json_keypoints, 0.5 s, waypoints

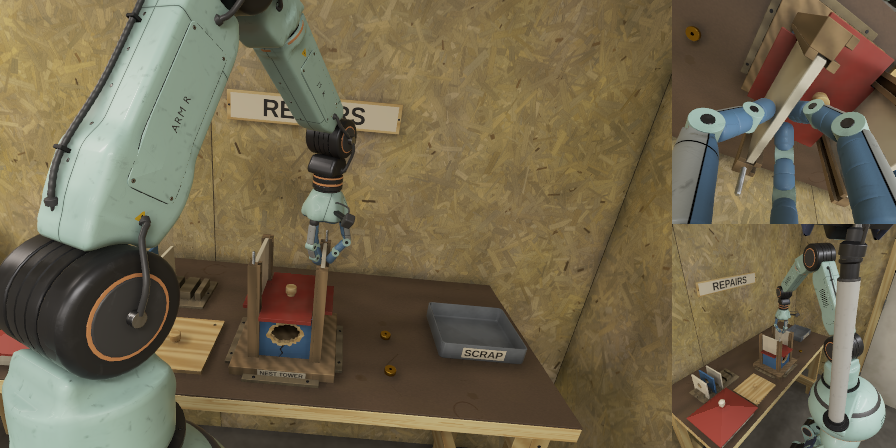R 402 -205 237, 0 0 -100, -1 100 0, 13, tips 0 -17 146, 10 6 147, -12 7 147. Base. Camera -339 -224 610, 93 -1 -37, 3 -100 9
{"arm": {"points": [402.0, -205.4, 357.5, 402.2, -221.5, 237.5, 402.0, -188.8, 237.5], "thumb": [0.0, -17.0, 146.4], "index": [10.0, 6.2, 146.9], "middle": [-12.3, 7.3, 146.9]}, "base": [0.0, 0.0, 0.000]}

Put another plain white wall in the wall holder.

{"arm": {"points": [402.0, -205.4, 358.5, 402.2, -215.2, 238.4, 402.1, -195.2, 238.5], "thumb": [0.0, -1.6, 138.8], "index": [-10.1, -5.7, 133.8], "middle": [7.7, -4.2, 134.1]}, "base": [0.1, 0.0, 0.000]}
